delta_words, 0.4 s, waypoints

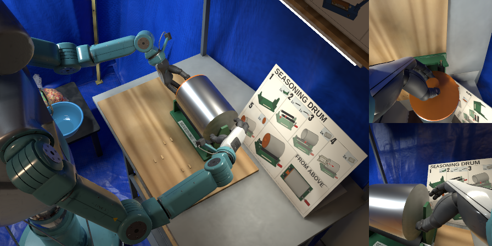R 150 1080 776, -23 60 77, 85 -26 45, 78, tips 15 0 124, 21 94 125, 4 93 125. L 32 1089 975, 88 14 -44, 21 -97 11, 25, tips 16 -26 124, 21 -66 125, 4 -67 125. Base. Camera 1234, 1 80 60, 100 -1 0

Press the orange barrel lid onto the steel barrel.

R right 0 open 1t500500500i500500500m500500500 L up 1 away 1 tipnear 1 tipleft 2 close 15t502470489i499519493m501512496 B500500500
